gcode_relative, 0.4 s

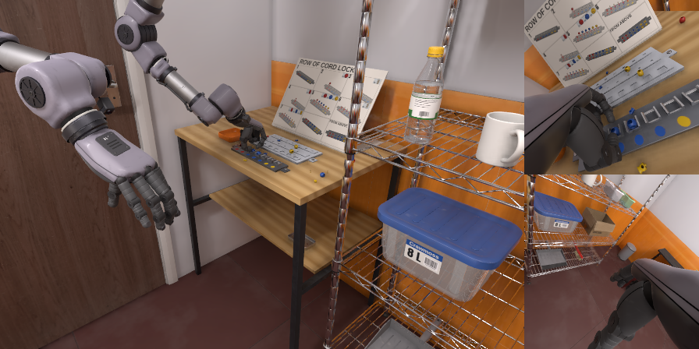R 167 -271 969, 0 0 -100, 100 0 0, 96, tips 15 -12 123, 26 105 124, 5 106 125, -16 106 122, -40 102 103. L 119 350 819, 0 0 -100, -36 -93 0, 7, tips 15 -30 109, 22 -62 110, 5 -44 73, -11 -40 65, -27 -37 59. Base. Camera 524 -649 1273, -31 83 -45, 94 34 -1

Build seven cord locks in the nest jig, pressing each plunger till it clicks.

T2 G91 G1 X-0.2 Y0.1 Z16.1 A0.0 B0.0 C0.0 S7.6
T2 M100 (little) 0.3 0.1 1.1
